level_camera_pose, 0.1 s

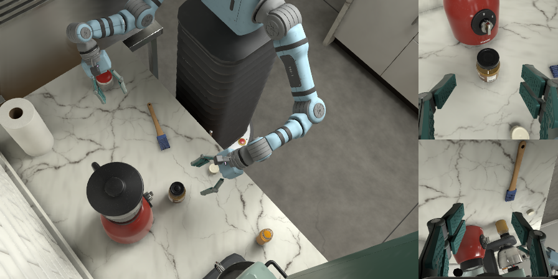R -224 1186 704, 38 82 -42, 91 -25 34, 68. L 86 1216 415, -71 68 -18, -25 1 97, 90. Camera 1363, 8 91 41, 100 -9 0
R444797426538582458591475534068 L521804354429568482475501597090

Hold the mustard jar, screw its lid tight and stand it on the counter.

L522802354431571483476500597090
